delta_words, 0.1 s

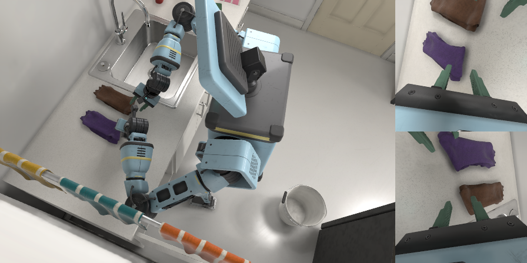R -200 1187 691, -54 84 -7, -80 -49 36, 45. L -251 1192 562, -43 84 32, 86 50 -15, 45. Base. Camera 2173, 7 90 43, 100 -7 0

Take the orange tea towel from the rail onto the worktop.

R right 0 L right 0 B497498514
